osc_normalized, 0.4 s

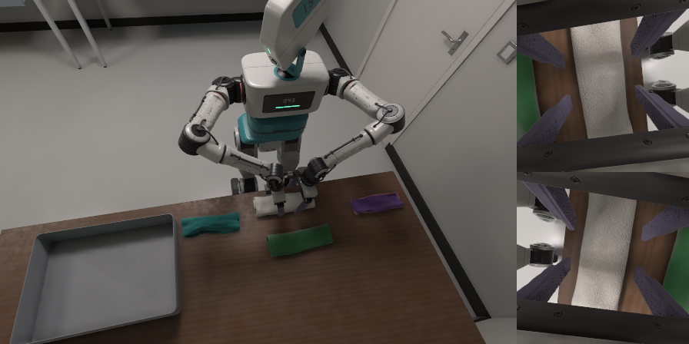R 419 -65 857, -1 17 -98, 100 1 0, 114. L 419 9 857, 0 -17 -99, -100 -1 1, 114. Base. Camera 852 -302 1888, -49 15 -86, 19 98 6

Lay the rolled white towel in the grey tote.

[-0.002, 0.000, -0.215, 0.000, 0.000, 0.000, -0.78, -0.001, -0.001, -0.212, 0.000, 0.000, 0.000, -0.78, 0.000, 0.000, 0.000]
